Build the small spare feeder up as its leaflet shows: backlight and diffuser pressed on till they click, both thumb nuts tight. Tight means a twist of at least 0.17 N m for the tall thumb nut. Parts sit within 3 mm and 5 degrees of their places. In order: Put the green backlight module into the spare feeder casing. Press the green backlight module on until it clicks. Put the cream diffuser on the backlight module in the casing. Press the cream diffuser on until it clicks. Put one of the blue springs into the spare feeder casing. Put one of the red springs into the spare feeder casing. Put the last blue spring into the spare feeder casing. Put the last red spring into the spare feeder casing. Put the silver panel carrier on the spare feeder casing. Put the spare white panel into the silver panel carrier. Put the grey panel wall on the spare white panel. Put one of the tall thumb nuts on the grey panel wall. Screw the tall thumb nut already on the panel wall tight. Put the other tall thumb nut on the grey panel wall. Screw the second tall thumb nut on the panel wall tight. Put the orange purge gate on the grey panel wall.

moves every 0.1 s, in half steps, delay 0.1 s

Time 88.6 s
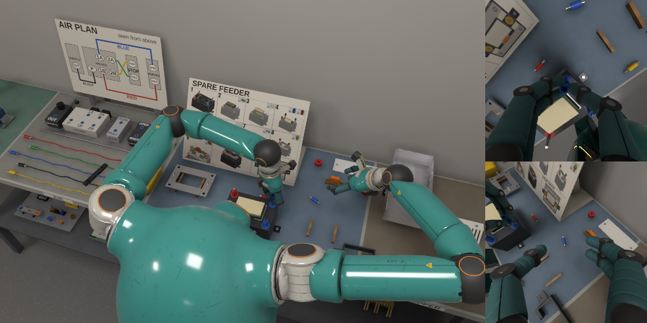C549 R568749443461574555581500559059t500461645i512538646m488538646e604690340 L518764442510599510544505410005t500512645i512490646m488491646e447711472

L500524500
L500526500
L500522500
L500514500
hold
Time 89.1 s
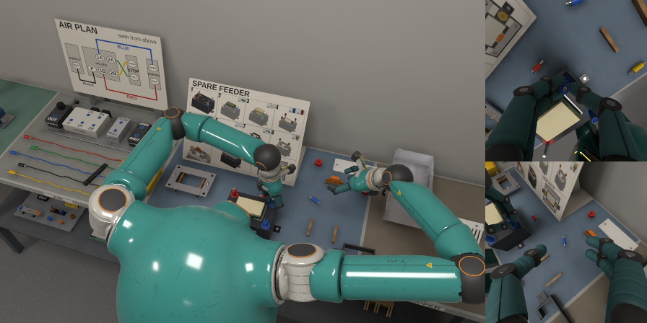C549 R568749443461574555581500559059t500461645i512538646m488538646e604690340 L518769442510599510544505410005t500512645i512490646m488491646e447714472

hold
Lt500494498i500506497m500505498
L502498501t500498499i500502499m500502499
Lt500501500i500499500m500499500
L502496501t500502500i500498500m500498500
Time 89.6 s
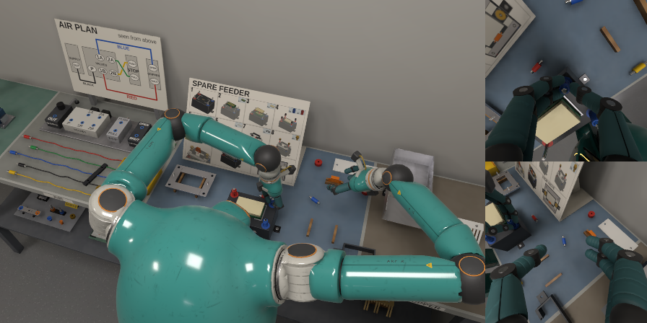C549 R568749443461574555581500559059t500461645i512538646m488538646e604690340 L518770442510599510544505410006t500513645i512490646m488490646e447715472

L500496500t500503500i500497500m500497500
L500494500t500504500i500496500m500496500
L500492500t500508500i500491500m500490500
L500488500t500506500m500492500
L500482500
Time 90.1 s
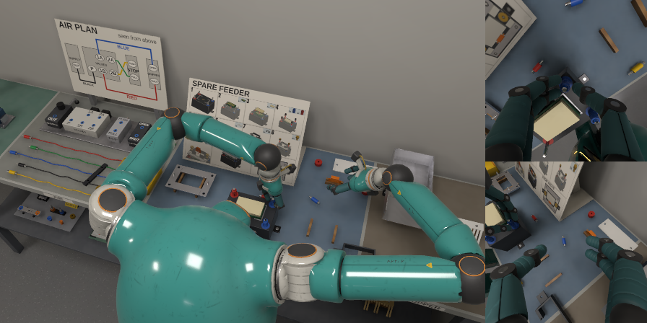C549 R568749443461574555581500559059t500461645i512538646m488538646e604690340 L518768442510599510544505410019t500519645i512483646m488483646e447714472

L500474500
L500460500
L497450503500498500500
L486446512497482501500
L470448522493462502500
